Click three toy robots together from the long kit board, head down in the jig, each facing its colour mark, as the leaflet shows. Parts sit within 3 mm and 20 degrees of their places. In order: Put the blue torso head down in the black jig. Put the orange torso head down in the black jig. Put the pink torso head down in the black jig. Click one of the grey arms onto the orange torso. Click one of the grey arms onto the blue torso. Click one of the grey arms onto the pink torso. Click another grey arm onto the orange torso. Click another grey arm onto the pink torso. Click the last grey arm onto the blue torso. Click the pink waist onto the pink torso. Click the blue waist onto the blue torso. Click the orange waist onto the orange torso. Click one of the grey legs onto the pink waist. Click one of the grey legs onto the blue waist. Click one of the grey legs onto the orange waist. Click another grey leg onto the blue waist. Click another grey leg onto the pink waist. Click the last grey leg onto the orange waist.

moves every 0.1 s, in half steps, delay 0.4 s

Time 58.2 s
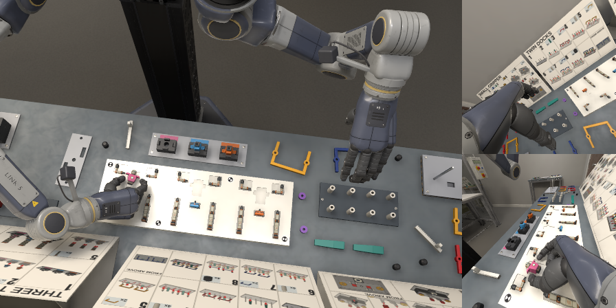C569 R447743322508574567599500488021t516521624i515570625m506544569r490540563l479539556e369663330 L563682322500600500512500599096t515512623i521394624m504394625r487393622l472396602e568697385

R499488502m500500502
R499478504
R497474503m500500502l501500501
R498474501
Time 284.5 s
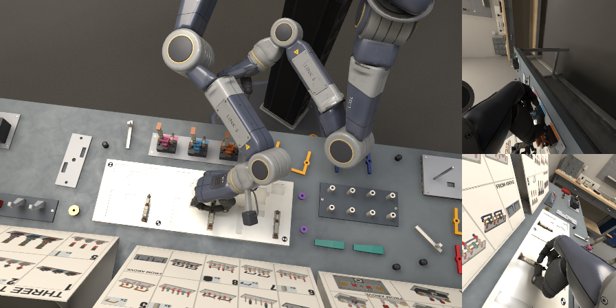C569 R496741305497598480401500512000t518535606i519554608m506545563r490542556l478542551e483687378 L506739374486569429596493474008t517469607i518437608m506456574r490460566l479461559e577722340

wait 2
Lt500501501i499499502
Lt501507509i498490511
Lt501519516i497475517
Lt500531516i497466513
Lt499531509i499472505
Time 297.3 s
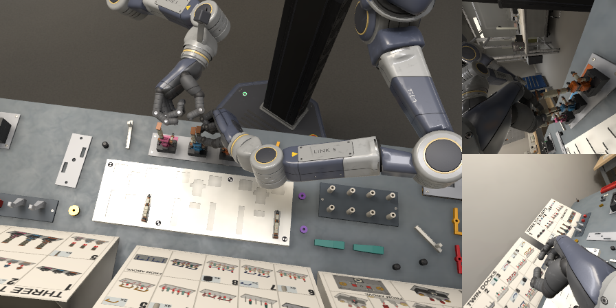C569 R483684334529517406404502471008t518531606i518563608m506543574r490541566l478539560e442710435 L489723347421561509490501401001t515466624i516444626m507455563r490458556l478458551e597666311

L499500502500504500500
L499502502
L501506502
L501506502t502487495i502513495r500499499
L501506502
L501506502
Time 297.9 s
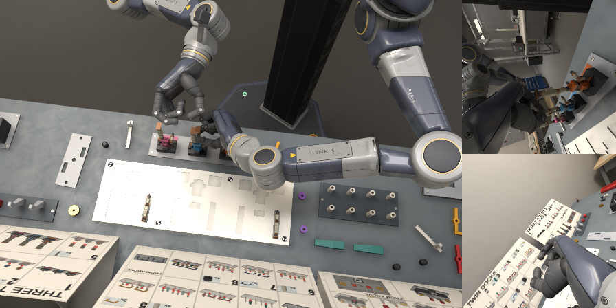C569 R483684334529517406404502471008t518531606i518563608m506543574r490541566l478539560e442710435 L489723346421561510488501401001t515466624i516444626m507455563r490458556l478458551e596666311

L499506502
L500506500
hold
hold
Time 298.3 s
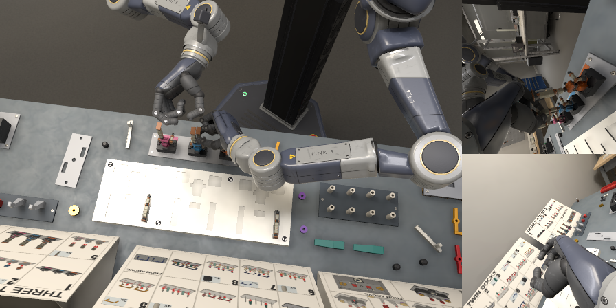C569 R483684334529517406404502471008t518531606i518563608m506543574r490541566l478539560e442710435 L489725347421561510488501401001t515465624i516444626m507455563r490457556l478458551e596667311

hold
L499498502
L499494502
L499494502
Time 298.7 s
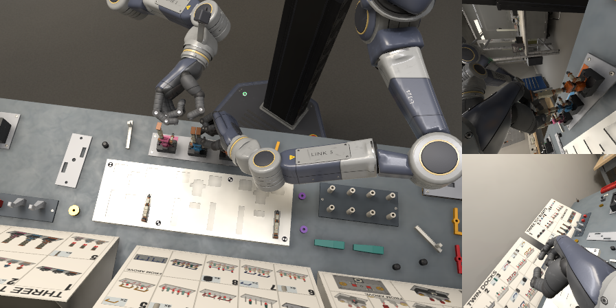C569 R483684334529517406404502471008t518531606i518563608m506543574r490541566l478539560e442710435 L489725346421561510488501401001t515465623i516444626m507455563r490457556l478458551e596668311

L501494502
hold
L501496502
hold
hold
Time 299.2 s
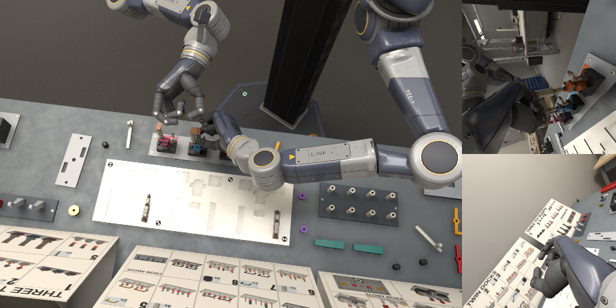C569 R483684334529517406404502471008t518531606i518563608m506543574r490541566l478539560e442710435 L489724346421561510488501401001t516465624i516444626m507455563r490457556l478458551e596668311

hold
R495512495508502502500 L501502502t501494499i501507498
R487528486518506503500 L501504502t501500500i500501500
R481540478524508503500e496486470 L500504500t500501500i500498500
